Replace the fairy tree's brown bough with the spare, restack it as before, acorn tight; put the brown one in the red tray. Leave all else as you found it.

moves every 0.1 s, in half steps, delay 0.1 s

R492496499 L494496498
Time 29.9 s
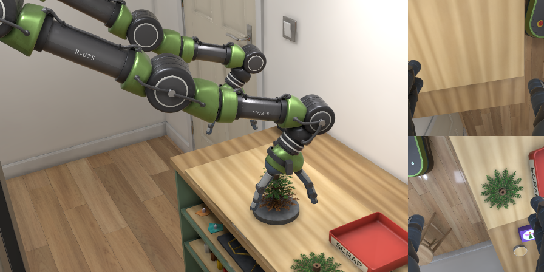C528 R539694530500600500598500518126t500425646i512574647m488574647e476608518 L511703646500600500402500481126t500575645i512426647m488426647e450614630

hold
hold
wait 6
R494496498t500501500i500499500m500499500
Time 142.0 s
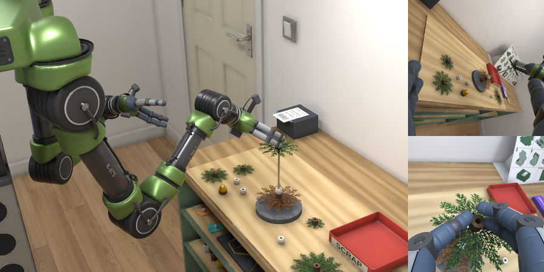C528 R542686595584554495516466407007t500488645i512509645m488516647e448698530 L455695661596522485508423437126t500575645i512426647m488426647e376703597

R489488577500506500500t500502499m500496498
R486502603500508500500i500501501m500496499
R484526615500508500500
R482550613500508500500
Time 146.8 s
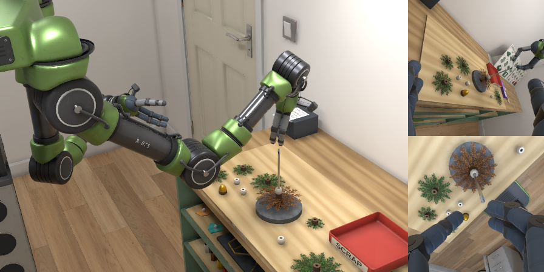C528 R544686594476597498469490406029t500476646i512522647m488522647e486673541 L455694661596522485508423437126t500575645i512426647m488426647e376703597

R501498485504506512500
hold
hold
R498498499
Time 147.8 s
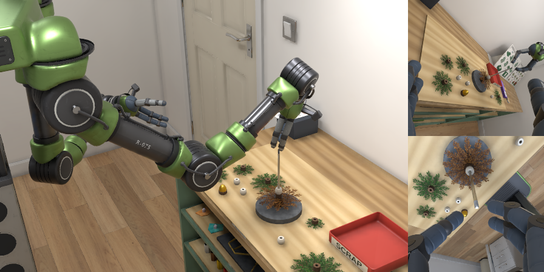C528 R544692593472596500467490406029t500476646i512522647m488522647e485675539 L455694661596522485508423437126t500575645i512426647m488426647e376703597

R499608497
R497612497
R497608497
R498602499t500505499i500496500m500496500
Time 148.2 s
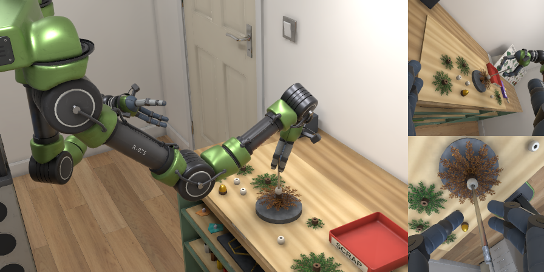C528 R544711593472596499467490406029t500476646i512522647m488522647e480680537 L455694661596522485508423437126t500575645i512426647m488426647e376703597

R498586499t500506499i500495500m500495500
R498564499t500506500m500495500
R499536497t500505500i500495500m500495500
R499516497t500504500i500495500m500495500
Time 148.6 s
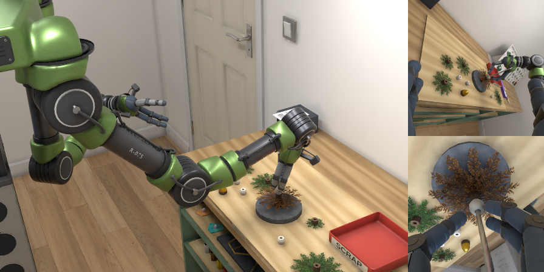C528 R544726593472596499467490406019t500481645i512518647m488518647e478681536 L455694661596522485508423437126t500575645i512426647m488426647e376703597

Rt500505500i500495500m500495500
Rt500505500i500495500m500495500
Rt500499500i500498500m500499500
Rt500503499i500498499m500497499
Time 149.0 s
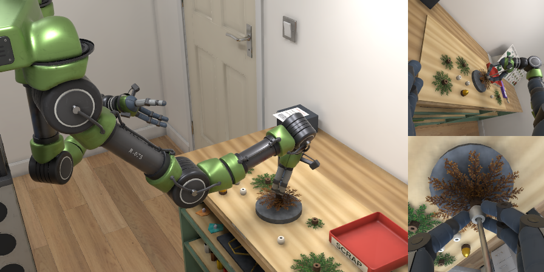C528 R544727593472596500467490406012t500485646i512514647m488514647e478682535 L455694661596522485508423437126t500575645i512426647m488426647e376703597

Rt500506497i500495498m500495498
R498494499t500509496i500494497m500493497
R498470499
R498440499t500508497i500493497m500493497
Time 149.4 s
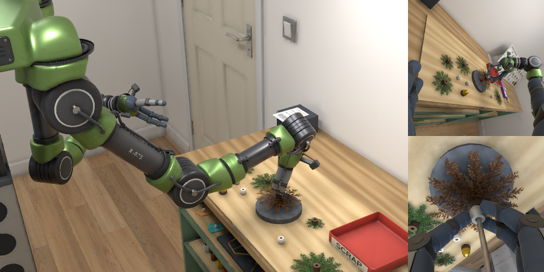C528 R544727593472596500467490406010t500486645i512513646m488513647e478682535 L455695661596522485508423437126t500575645i512426647m488426647e376703597

R498406499i500493498
R498384499
R498372499
R498370499498498499500
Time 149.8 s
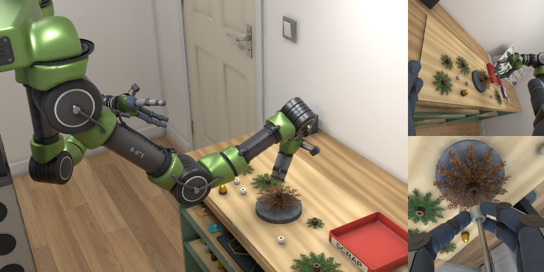C528 R544710593472596500467490406009t500486645i512513647m488513646e481679537 L455694661596522485508423437126t500575645i512426647m488426647e376703597

R498382499
R501398498500500500500
R502422488500504500500
R507446475499506502500
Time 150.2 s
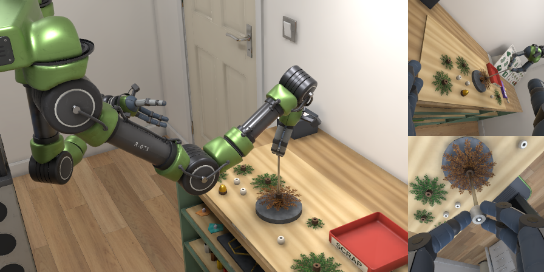C528 R544689593473596500467490406009t500486645i512513647m488513646e486673540 L455695661596522485508423437126t500575645i512426647m488426647e376703597

R514474450499512502500
R521500429501518503500
R527534414500522500500
R527562414500524500500
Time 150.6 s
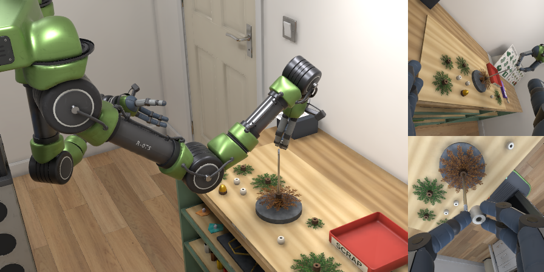C528 R547686584472596502460490409009t500486645i512513647m488513646e487675534 L455695661596522485508423437126t500575645i512426647m488426647e376703597

R524588423500522500500
R519604435500520500500
R515616446500518500500
R513622454500516500500
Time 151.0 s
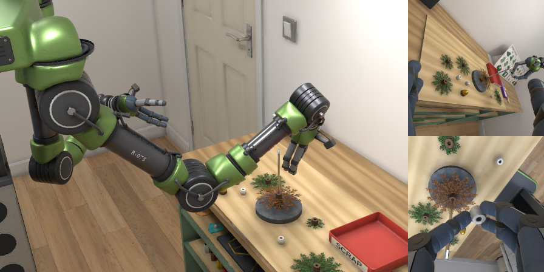C528 R551702571472596506448490415009t500486645i512513647m488513646e482682526 L455694661596522485508423437126t500575645i512426647m488426647e376703597

R509626463500512500500
R508626471
R505622481
R502614488
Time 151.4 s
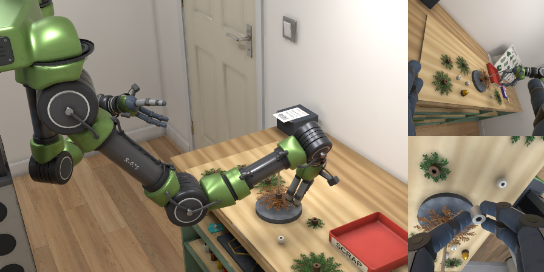C528 R553728564472596507443490419009t500486645i512513647m488513646e477686522 L455694661596522485508423437126t500575645i512426647m488426647e376703597

R498594493
R497570497t500505499i500494498m500495499
R498540499t500502499i500498499m500498499
Rt500499500i500501500m500501500
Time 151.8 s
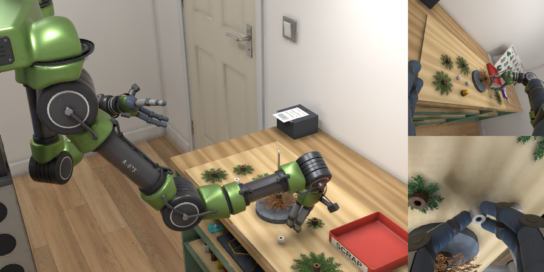C528 R553741563472596507443490419010t500486645i512513647m488513646e475687521 L455694661596522485508423437126t500575645i512426647m488426647e376703597

Rt500498500i500503500m500502500
Rt500497500i500504500m500504500
Rt500496500i500504500m500504500
Rt500493500i500507500m500508500
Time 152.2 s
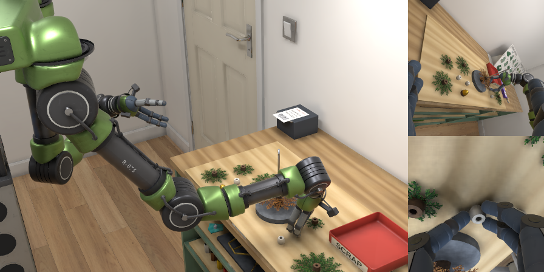C528 R553743564473596507443490419015t500483645i512516647m488516647e475688521 L455694661596522485508423437126t500575645i512426647m488426647e376703597

hold
hold
R498470499m500502500
R497440501498498499500
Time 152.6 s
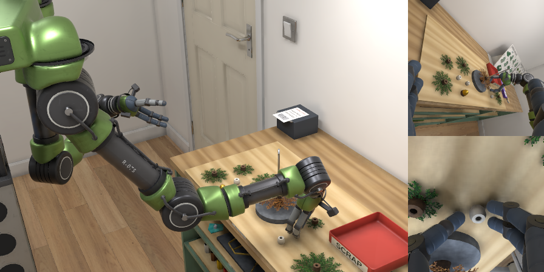C528 R553742564473596507443490419028t500477645i512522647m488522647e475688521 L455694661596522485508423437126t500575645i512426647m488426647e376703597

R496404505496494494500
R494384511496490488500
R490370516493486483500
R489366519492484480500
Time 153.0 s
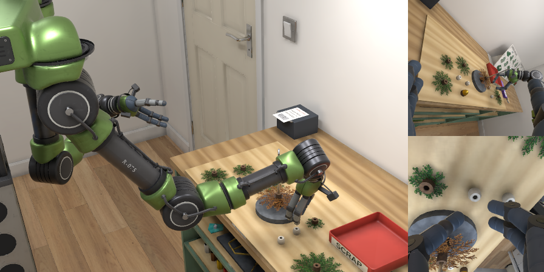C528 R553723565479598504446491416028t500477645i512523647m488523647e475687523 L455694661596522485508423437126t500575645i512426647m488426647e376703597

R487366525489480477500
R485372529488478474500
R480388537487476472500
R479408541488476470500
